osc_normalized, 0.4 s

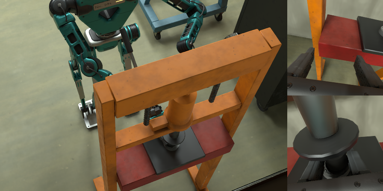R 745 44 64, 94 16 -31, 17 -99 0, 48. L 555 270 71, 87 0 -50, 0 -100 0, 86. Camera 1403 -442 1803, -45 23 -86, 38 92 4

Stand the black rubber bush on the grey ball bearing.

[0.013, 0.036, -0.018, 0.000, 0.000, 0.000, -0.49, 0.000, 0.000, 0.000, 0.000, 0.000, 0.000, -0.84]
